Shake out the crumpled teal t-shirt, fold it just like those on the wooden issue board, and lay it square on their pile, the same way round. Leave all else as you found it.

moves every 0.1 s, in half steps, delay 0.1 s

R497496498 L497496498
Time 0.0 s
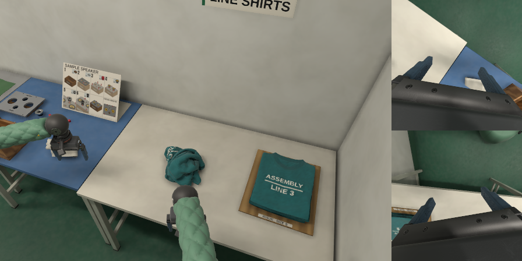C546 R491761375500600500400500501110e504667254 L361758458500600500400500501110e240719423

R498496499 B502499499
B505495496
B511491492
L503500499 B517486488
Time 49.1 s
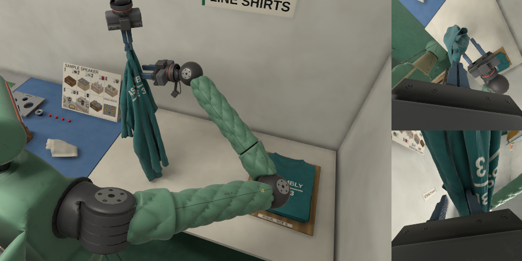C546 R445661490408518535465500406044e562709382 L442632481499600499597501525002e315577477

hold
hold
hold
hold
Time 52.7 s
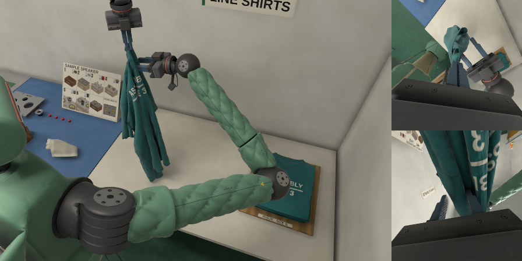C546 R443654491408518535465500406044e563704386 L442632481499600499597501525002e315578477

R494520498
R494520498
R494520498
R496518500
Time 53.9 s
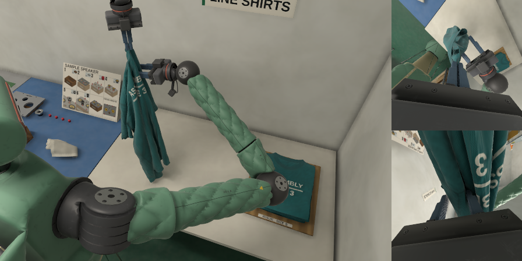C546 R443661491408518535465500406044e562708384 L442632481499600499597501525002e315578477

hold
hold
hold
hold
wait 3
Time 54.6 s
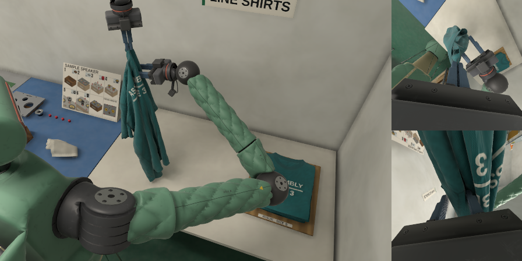C546 R443661491408518535465500406044e562708384 L442632481499600499597501525002e315578477

R494498498500500500490
R493498500500500500490
R493498500500500500490
R494496498500500500490
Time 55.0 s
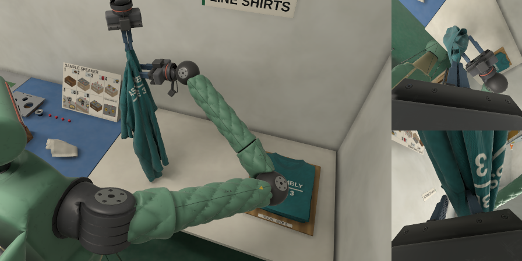C546 R442661491408518535465500406034e562708384 L442632481499600499597501525002e315578477

R494496498500500500490
R495498497500500500490
R497498498500500500490
R497496498500500500490
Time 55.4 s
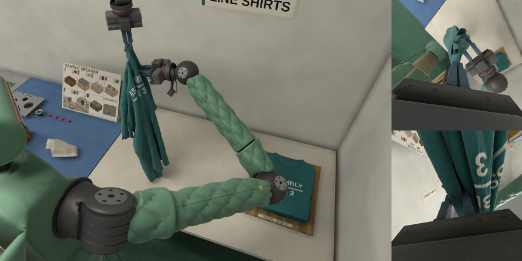C546 R442661491408517535465500406024e561709384 L442632481500600499597501525002e315578477

R496496500501500498490
hold
R497498498500500500493
R497498498500500500493
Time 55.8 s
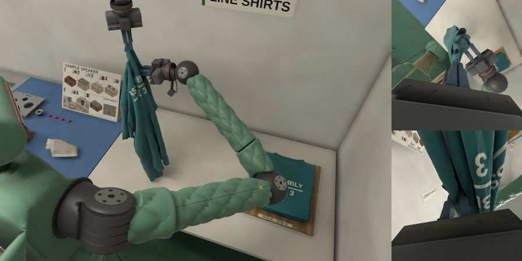C546 R442661491408518535465500406014e561708384 L442632481499600499597501525002e315578477

R497498498500500500493
R497496498500500500495
hold
hold
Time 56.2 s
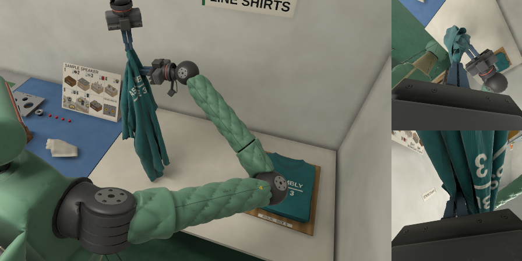C546 R442661491408517535465500406004e561709384 L442632481500600499597501525002e315578477

hold
hold
hold
hold
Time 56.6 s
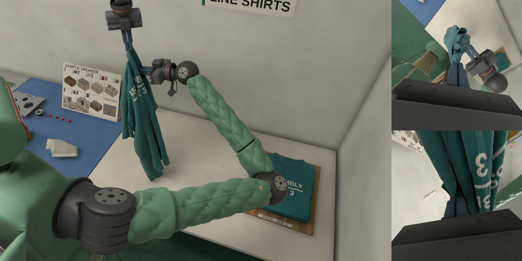C546 R442661491408517535465500406003e561709384 L442632481500600499597501525002e315578477

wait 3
R503480492497500493500e505478508 L490498501501510498500
R510464488496500488500e511456509 L483500504501522498500
R516454486495500485500e511450509 L480500506500528500500
R516452486495500485500e510450511 L480500506500528500500
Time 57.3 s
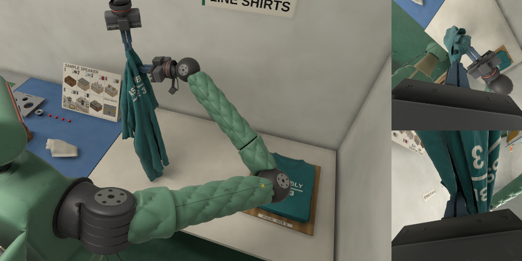C546 R443658490409522534465500406003e563704384 L441632481500600500598500518002e313579478

R516452486495498482500e507452514 L481500507500528500500
R516456486494498484500e505456515 L481500507500528500500
R516454486495500485500 L482498505500528500500
R519454486495500485500 L481502504500528500500
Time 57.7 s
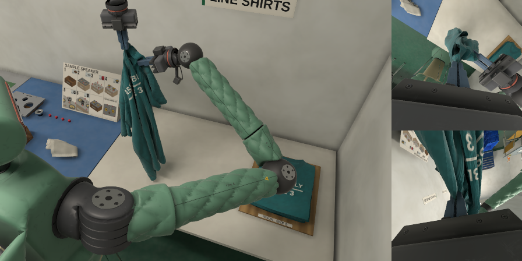C546 R447649488411533533465500406003e566692386 L437632483500600500600500498002e310583480

R517454485494500484500 L481502504501528498500e496522514
R517454485494500484500 L480500506501528498500
R514452485495500485500 L480498506500528500500
R513456487495500485500 L482500505500526500500
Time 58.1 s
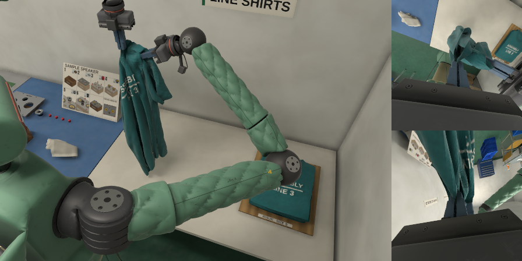C546 R452640485416544531465500406003e567682387 L434633485500600500597500477002e307586482

R508472491 L488500504500516500500
R502488497
hold
hold
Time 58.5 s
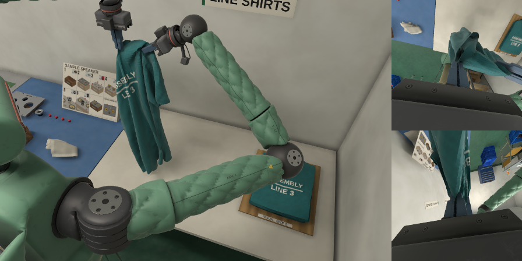C546 R454634483419550530465500406003e567676388 L432634486500600500594500466002e305588484

hold
hold
hold
R494496498
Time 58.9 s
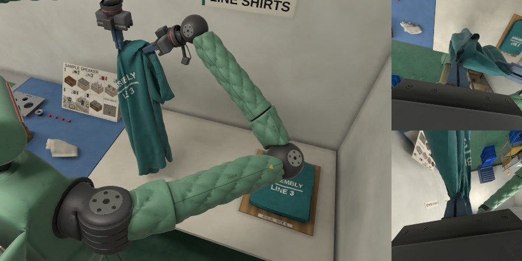C546 R455634483419550530465500406003e567676388 L432634486500600500594500466002e305588483

R494496498
hold
hold
hold
